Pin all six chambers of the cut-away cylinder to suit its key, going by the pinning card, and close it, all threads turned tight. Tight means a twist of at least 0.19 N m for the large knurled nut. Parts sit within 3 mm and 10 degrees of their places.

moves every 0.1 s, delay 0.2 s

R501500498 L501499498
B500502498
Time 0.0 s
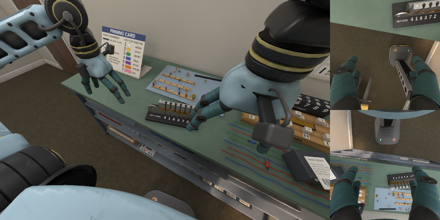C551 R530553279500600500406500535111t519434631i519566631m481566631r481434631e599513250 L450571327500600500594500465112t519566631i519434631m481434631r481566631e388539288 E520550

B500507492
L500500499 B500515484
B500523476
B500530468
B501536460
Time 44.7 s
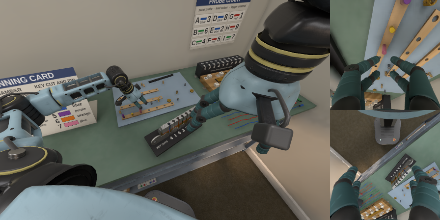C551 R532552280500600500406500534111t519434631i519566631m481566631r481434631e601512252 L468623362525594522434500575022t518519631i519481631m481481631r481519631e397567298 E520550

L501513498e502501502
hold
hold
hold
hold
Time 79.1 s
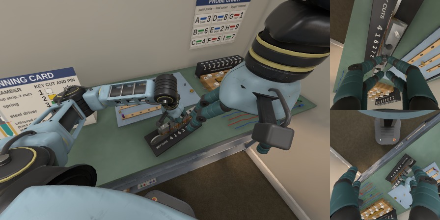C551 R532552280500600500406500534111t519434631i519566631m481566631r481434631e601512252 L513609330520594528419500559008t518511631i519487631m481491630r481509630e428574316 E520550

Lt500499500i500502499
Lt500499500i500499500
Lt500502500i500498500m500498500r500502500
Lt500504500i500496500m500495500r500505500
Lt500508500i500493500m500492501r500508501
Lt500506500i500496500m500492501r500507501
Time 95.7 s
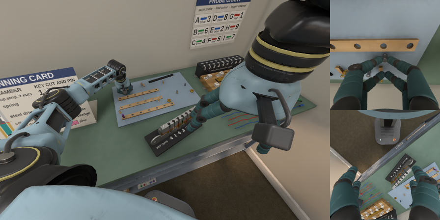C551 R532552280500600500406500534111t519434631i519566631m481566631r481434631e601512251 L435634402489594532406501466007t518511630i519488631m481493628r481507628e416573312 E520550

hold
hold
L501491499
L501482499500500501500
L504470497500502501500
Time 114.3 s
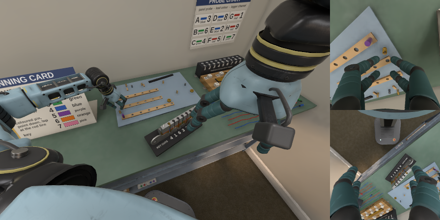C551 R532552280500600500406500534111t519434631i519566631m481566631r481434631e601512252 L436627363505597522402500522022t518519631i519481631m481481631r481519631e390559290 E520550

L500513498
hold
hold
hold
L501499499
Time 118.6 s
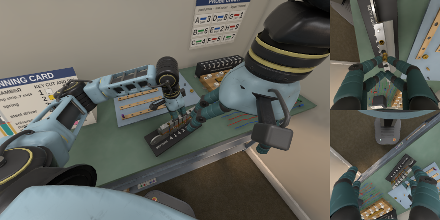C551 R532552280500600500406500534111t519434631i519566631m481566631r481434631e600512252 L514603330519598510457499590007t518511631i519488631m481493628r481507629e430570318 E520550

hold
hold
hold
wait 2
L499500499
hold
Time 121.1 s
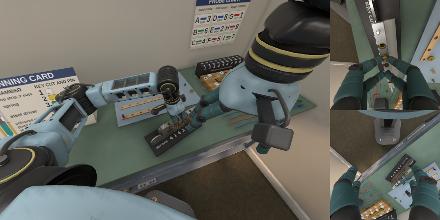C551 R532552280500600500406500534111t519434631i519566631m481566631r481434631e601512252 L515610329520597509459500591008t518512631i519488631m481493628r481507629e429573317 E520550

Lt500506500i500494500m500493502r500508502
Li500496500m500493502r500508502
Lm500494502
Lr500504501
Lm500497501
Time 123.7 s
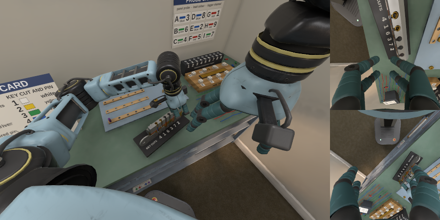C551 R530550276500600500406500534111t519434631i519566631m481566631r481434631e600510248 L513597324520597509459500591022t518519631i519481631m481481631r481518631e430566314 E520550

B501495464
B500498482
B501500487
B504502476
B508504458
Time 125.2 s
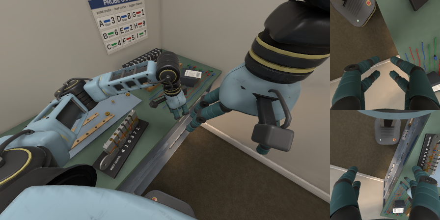C551 R533553279500600500406500534111t519434631i519566631m481566631r481434631e602514251 L516601328520598509459500591022t518519631i519481631m481481631r481518631e432570318 E520550

hold
E505500
E526498
E559495
E592492
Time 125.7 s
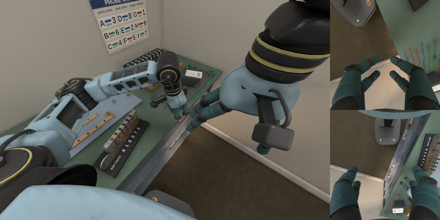C551 R531552279500600500407500536111t519434631i519566631m481566631r481434631e599513249 L515600328520598509461500592022t518519631i519481631m481481631r481518631e431569319 E520550

E613490
E616490
E599491
E567494
hold
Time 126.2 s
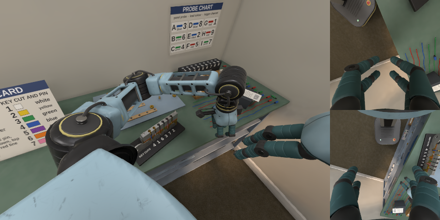C549 R547553261500600500430500571111t519434631i519566631m481566631r481434631e597513206 L553600312522598499502500600022t518519631i519481631m481481631r481518631e473569340 E549548

hold
hold
hold
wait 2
L498500506500498500500
L497501514500497500500
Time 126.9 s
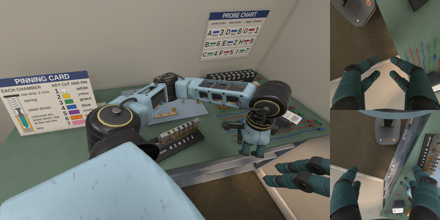C547 R554555248500600500449500586111t519434631i519566631m481566631r481434631e590516183 L572603297521598494526500597022t518519631i519481631m481481631r481518631e501572342 E559547

L495503526500494499500
L493505535500492499500
L491506546500489498500
L489507555500488498500
L488507561500486498500
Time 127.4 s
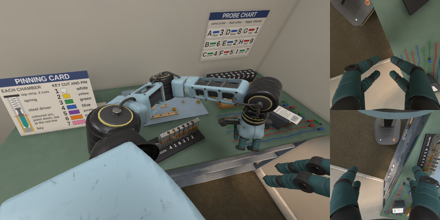C547 R554555248500600500449500586111t519434631i519566631m481566631r481434631e590516183 L571603304522597495521500598022t518519631i519481631m481481631r481518631e496572344 E559547

L487508564500485498500
L487508566501485498500
L487509566501485498500
L487508567501484498500
L487508566501484498500
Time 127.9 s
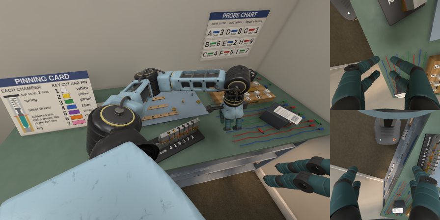C547 R554555248500600500449500586111t519434631i519566631m481566631r481434631e590516182 L567607327525597499502501600022t518519631i519481631m481481631r481519631e481571348 E559547

L487508566501484498500
L487508566501485498500
L487509566501485498500
L487508566501485499500
L487508566502484499500
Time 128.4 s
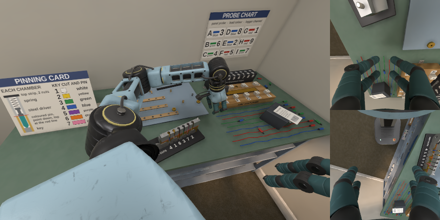C547 R554555248500600500449500586111t519434631i519566631m481566631r481434631e590516182 L563610351527596504483501599022t518519631i519481631m481481631r481519631e471569348 E559547

L487508565502484498500
L487508565502484498500
L487509565502484498500
L487510565502484498500
L487511565502484498500
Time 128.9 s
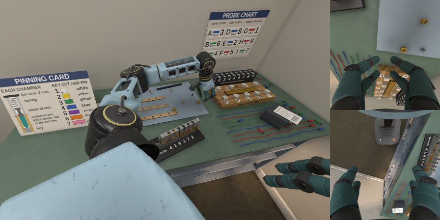C547 R554555248500600500449500586111t519434631i519566631m481566631r481434631e590516182 L557614381528595511461501592022t518519631i519481631m481481631r481519631e470569348 E559547

L488513562502485498500
L488516559503486499500
L490519549503487499500
L492522538503489499500
L495521524502491500500
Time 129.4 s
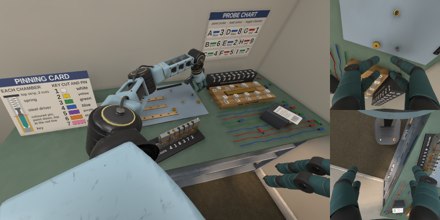C547 R554555248500600500449500586111t519434631i519566631m481566631r481434631e590516182 L552618405527595517444502583022t518519631i519481631m481481631r481519631e478570348 E559547

L497520512
L499513504
hold
hold
hold
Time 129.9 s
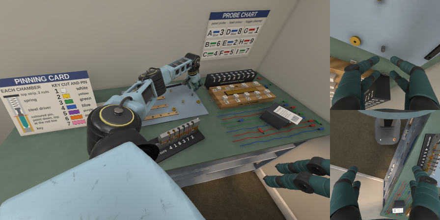C547 R554555248500600500449500586111t519434631i519566631m481566631r481434631e590516182 L549627418525594522434501575022t518519631i519481631m481481631r481519631e487571346 E559547

hold
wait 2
L500498497
L501498496
hold
hold
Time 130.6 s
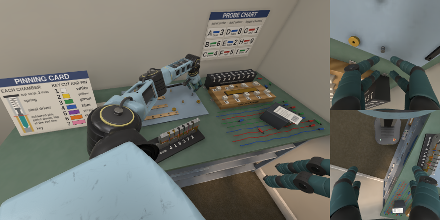C547 R554555248500600500449500586111t519434631i519566631m481566631r481434631e590516182 L550628418525594522434500575022t518519631i519481631m481481631r481519631e488571346 E559547

hold
hold
L502505499501500499500
L504511499
L505518499
L503522499
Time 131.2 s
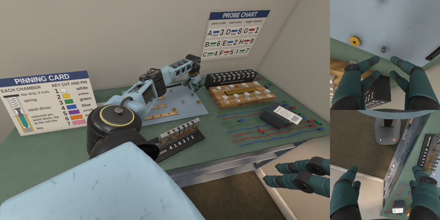C547 R554555248500600500449500586111t519434631i519566631m481566631r481434631e590516182 L550629418526594523434500575022t518519631i519481631m481481631r481519631e488571346 E559547

L502520498
L500516498
L500510498
L499504498
hold
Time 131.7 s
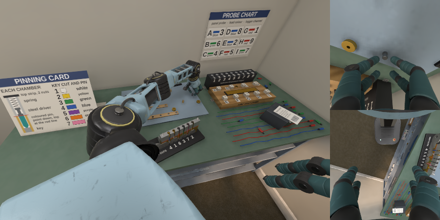C547 R554555248500600500449500586111t519434631i519566631m481566631r481434631e590516182 L552637418526594523434500575022t518519631i519481631m481481631r481519631e492573345 E559547

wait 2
Lt500495500i500506500m500505500r500495500
hold
Lt500495500i500506500m500505500r500495500
Li500502500
Lt500496499i500506498m500506498r500495498
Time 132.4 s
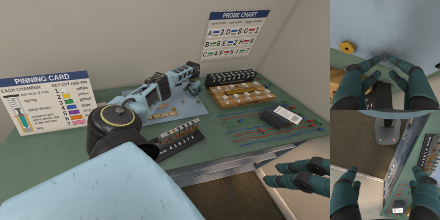C547 R554555248500600500449500586111t519434631i519566631m481566631r481434631e590516182 L552637418526594523434500575015t518515631i519484631m481484631r481516631e492574344 E559547

Lt500492497i500512495m500511496r500489496
Lt500489495i500517492m500516493r500484493
Li500516493m500512495
Lt500491496r500491496
Li500515494m500508497
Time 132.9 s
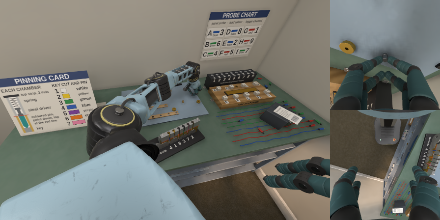C547 R554555248500600500449500586111t519434631i519566631m481566631r481434631e590516182 L552637418526594523434500575007t518512631i519488631m481493629r481507629e492574344 E559547

Lt500492497r500492497
Li500514494
Lm500507496r500493496
Li500513495m500506497r500494497
Lt500493498i500512495m500505497
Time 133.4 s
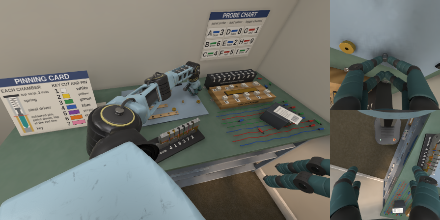C547 R554555248500600500449500586111t519434631i519566631m481566631r481434631e590516182 L552637418526594523434500575006t518511630i519489631m481494629r481506629e492574344 E559547

L499494498m500505498r500495498
L499487498
L499476496500501500500t500494497i500511495m500504498r500496498
L499465493500504499500t500494498i500510496
L497459482500510499500t500495498i500509497m500503499r500497499
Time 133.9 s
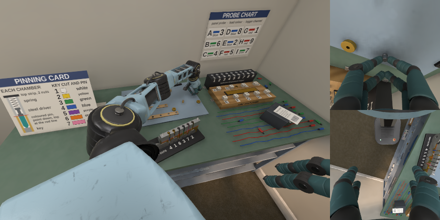C547 R554555248500600500449500586111t519434631i519566631m481566631r481434631e590516182 L552635418526594523434500575007t518512631i519489631m481494629r481506629e492573344 E559547

L494458467500516500500i500509496
L490462451500521500500
L488467439499523500500
L487472432499525500500
L486475429498525501500i500509497
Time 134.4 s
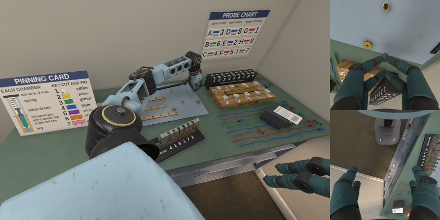C547 R554555248500600500449500586111t519434631i519566631m481566631r481434631e590516182 L551622410529594520445499583007t518512631i519489631m481493629r481507629e478571348 E559547

L486477429498526501500m500503499r500497499
L486478429498526501500
L486479429498526500500
L486479429498525500500
L486479429498525500500t500495498i500508497m500502499r500498499
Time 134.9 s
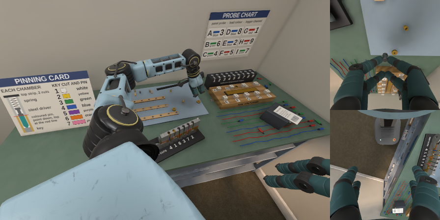C547 R555555248500600500449500586111t519434631i519566631m481566631r481434631e590516182 L546611381534594509478499598007t518512631i519488631m481493629r481507629e458565347 E559547

L486478429499525501500t500496498
L486480430499526501500i500507497m500501499r500499499
L486482431499525501500
L486488436498523501500t500494498i500509496m500503498r500497498
L488497443498521500500t500493497i500512495m500506497r500494497
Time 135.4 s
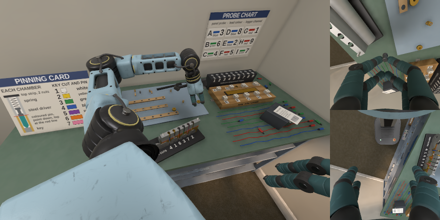C547 R555555248500600500449500586111t519434631i519566631m481566631r481434631e590516182 L540603354534594497512499599007t518512630i519488631m481493629r481507629e447557344 E559547

L490506456498517500500t500492497i500513494m500507497r500493497
L494513471499512500500t500491497i500514494m500508497r500492497
L497514484
L499510493499504500500
L499504497t500492497m500507497r500493497
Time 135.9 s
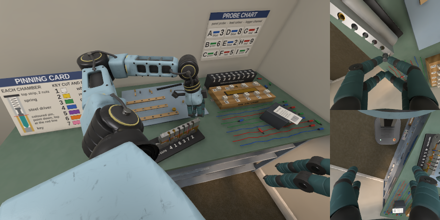C547 R555555249500600500449500586111t519434631i519566631m481566631r481434631e590516183 L536604336532594488535500594006t518512630i519489631m481494629r481506629e442553343 E559547

Lt500493497i500512495m500505497r500494497
Lt500494498i500511496m500504498r500496498
Li500510496
Lm500504498r500497498
Li500510496
Lt500495498i500509496m500503499r500497499
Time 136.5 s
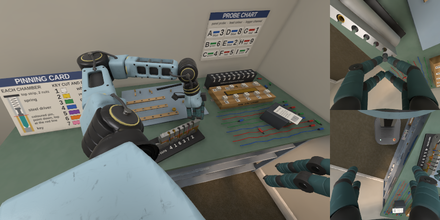C547 R555555249500600500449500586111t519434631i519566631m481566631r481434631e590516183 L536606335532594486537501593007t518512631i519489631m481494629r481507629e442553342 E559547

L500500499
Lt500494498
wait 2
L500508497
L500515496
L500516496
L500512497t500495498i500508497m500502499r500498499
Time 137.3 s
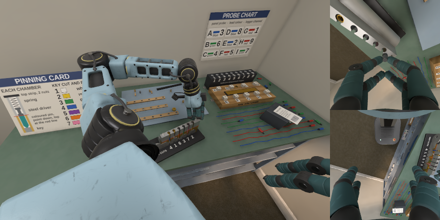C547 R555555248500600500449500586111t519434631i519566631m481566631r481434631e590516183 L536606335532594487537501593007t518512631i519488631m481493629r481507629e442553342 E559547

L500509498
L499507498
L499505498
hold
hold
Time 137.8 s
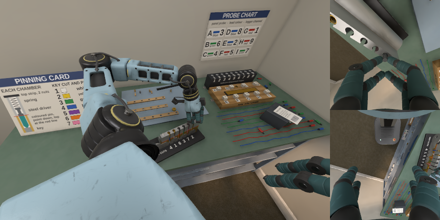C547 R555555248500600500449500586111t519434631i519566631m481566631r481434631e590516183 L536612334532594486537501593007t518512631i519488631m481493629r481507629e443554343 E559547

hold
Lt500497499i500504498m500501499r500499499
Lt500499500i500499500m500500501r500500501
Lt500502500i500498500m500498500r500502500
Lt500505500i500496500m500496500r500504500
L500500499t500508500i500495500m500492500r500508500
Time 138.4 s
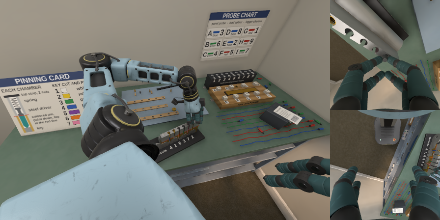C547 R555555249500600500449500586111t519434631i519566631m481566631r481434631e590516183 L536612334532594487537501593009t518512631i519487631m481492629r481507629e443554343 E559547

Lt500509501i500495500m500491501r500509501
Lt500504500
Lt501500500m500495501r500505501
Lt500499500m500497501r500503501
hold
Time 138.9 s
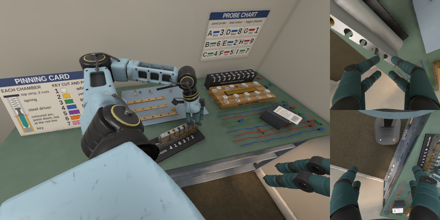C547 R555555249500600500449500586111t519434631i519566631m481566631r481434631e590516182 L536612334532594486537501593023t518520631i519481631m481483630r481516630e443554343 E559547

L500495499
L500488499501500500500
L498482505501497500500
L496478515501493500500
L492481529500488500500
L489487544500484500500
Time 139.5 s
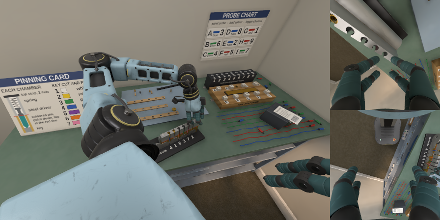C547 R555555248500600500449500586111t519434631i519566631m481566631r481434631e590516182 L537610334532594487537500593023t518519631i519481631m481481631r481519631e442553342 E559547

L486496555500482500500
L485503563501480500500e494498497
L484507565501479500500
L484509566501478500500
L483511566501478501500
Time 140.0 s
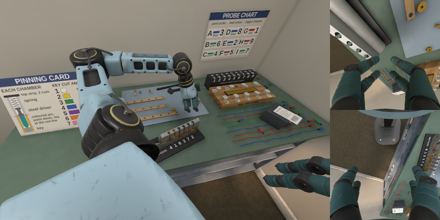C547 R555555249500600500449500586111t519434631i519566631m481566631r481434631e590516183 L533606352534594494517500599023t518519631i519481631m481481631r481519631e439550340 E559547

L483512566501478501500
L483512566501479501500
L482512566501479500500
L482512566501478500500
L482512566501478500500
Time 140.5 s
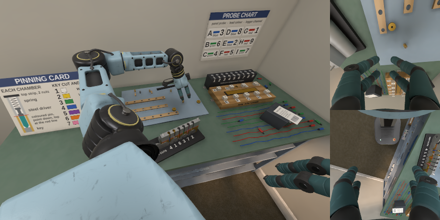C547 R555555248500600500449500586111t519434631i519566631m481566631r481434631e590516182 L526610379534594503488501599023t518519631i519481631m481481631r481519631e440552341 E559547

L483512566501478501500
L483513566501478501500
L483515564501478501500
L483518562502479501500
L485521555502480501500
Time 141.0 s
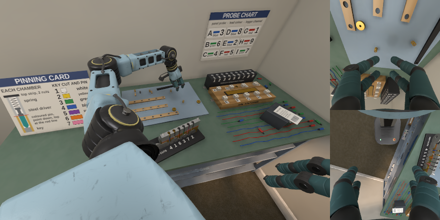C547 R555555248500600500449500586111t519434631i519566631m481566631r481434631e590516182 L520615406531594512460501592023t518519631i519481631m481481631r481519631e448558345 E559547

L487525544502482501500
L491526530501486501500
L495524517501491501500
L498518507
L499511502502497500500
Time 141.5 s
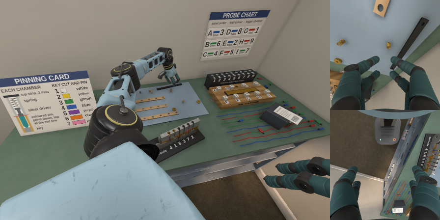C547 R555555248500600500449500586111t519434631i519566631m481566631r481434631e590516182 L514622426527594519440501580023t518519631i519481631m481481631r481519631e464567348 E559547

hold
L500501499501499500500
L500499498
hold
hold
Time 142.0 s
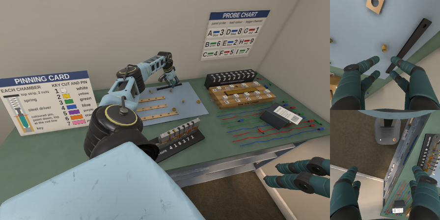C547 R555555248500600500449500586111t519434631i519566631m481566631r481434631e590516182 L513628430526594522434500575023t518519631i519481631m481481631r481519631e467568348 E559547

L500504498
L500511497
L500517497
L500520496
L500518497
